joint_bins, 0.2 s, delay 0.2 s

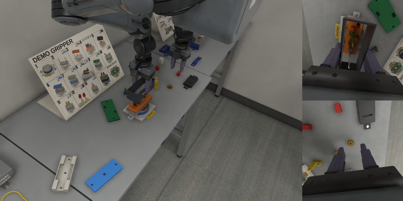R joints 59 56 -122 121 -42 -42 52, 194 -256 121, -1 0 -100, -100 0 1, 40. L joints 68 3 -120 102 -64 -28 99, 243 -2 144, 0 0 -100, 100 0 0, 55. Torso joints 648. Base. Camera -190 706 858, 34 -64 -69, -84 -54 8

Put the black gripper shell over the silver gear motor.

128 128 128 128 128 128 128 108 126 128 127 125 131 127 125 125 128 128 128 128
